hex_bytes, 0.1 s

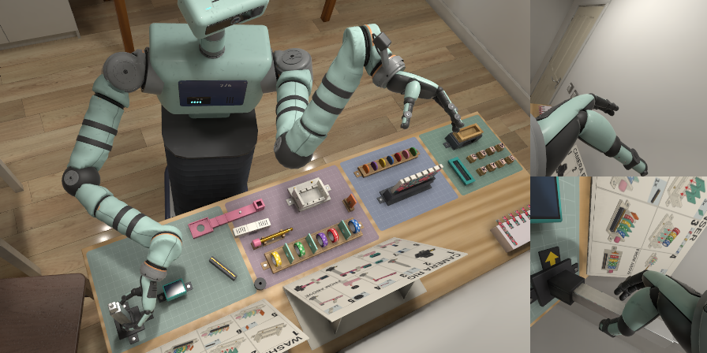R -203 1051 173, -78 50 -38, 43 -2 -90, 45, tips 13 10 104, 18 68 105, 3 68 105. L 369 513 416, 7 12 -99, -100 3 -7, 81, tips 13 10 103, 18 -89 104, 3 -89 105. Base. Camera 1172, 12 87 49, 99 -14 0

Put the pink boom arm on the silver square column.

8537ED74D7FA80B7EE702800800800800800800800800800800800800800800800000800800800800800800800800800800800800
